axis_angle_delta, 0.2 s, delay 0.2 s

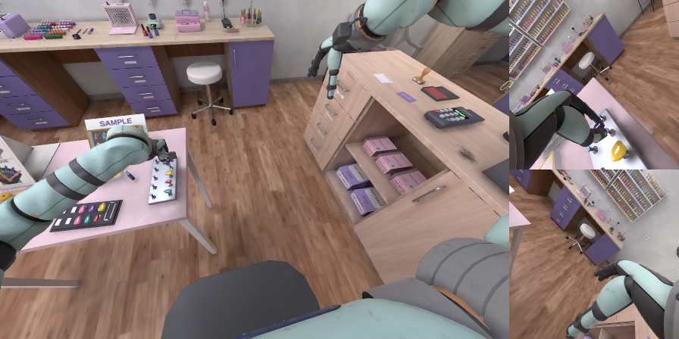R 500 -267 322, 0 0 -100, 100 0 0, 81, tips 13 -10 103, 18 89 104, 3 90 105. L 563 174 61, 0 0 -100, -100 0 0, 4, tips 13 -26 104, 14 -49 105, 5 -37 58. Base. Camera 151 -19 529, 55 -16 -82, -23 -97 4

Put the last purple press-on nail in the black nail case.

right position: 0.0 0.0 0.0
left position: -3.1 6.1 1.5; rotation: 0.01 0.02 -1.00 19.4; gripper: 0.0; thumb: 0.0 -0.3 -0.1; index: 0.0 0.3 -0.1; middle: 0.0 0.0 0.1
base: 0.0 0.0 0.0
